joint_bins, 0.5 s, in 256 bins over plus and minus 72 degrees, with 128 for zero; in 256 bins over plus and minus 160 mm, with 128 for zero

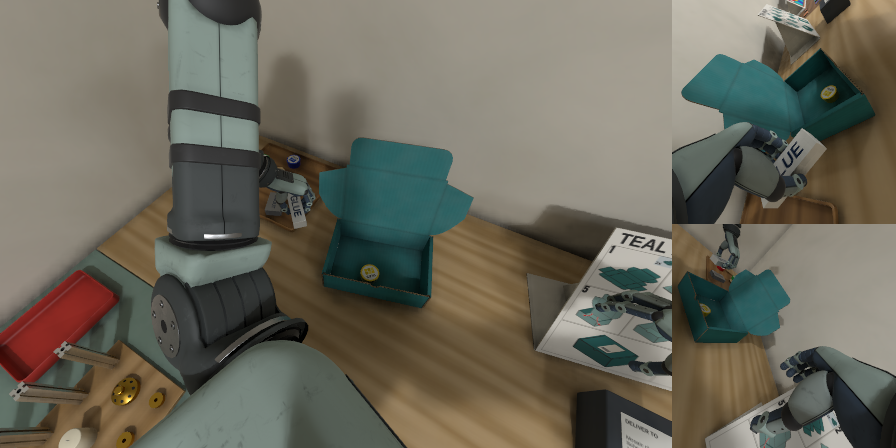R joints 140 60 41 121 21 -15 -79, 464 -145 243, 14 22 -96, 49 83 26, 66, tips 12 0 105, 18 79 106, 3 78 105, -11 79 103. L joints 144 27 -69 126 -65 -14 -82, 306 416 141, 1 -1 -100, -86 51 -1, 25, tips 13 -19 104, 18 -57 105, 3 -57 105, -10 -56 102. Torso joints 726. Base. Head 48 54. Camera 102 55 649, 39 43 -81, 74 -67 0

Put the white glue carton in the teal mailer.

128 128 128 128 128 128 128 207 128 128 128 128 128 128 128 128 128 128 128 128 115 110 162 133 133 136 122 33 127 128 129 128 128 128 128 128 128 128 128 128 128 128 128 128 128 128
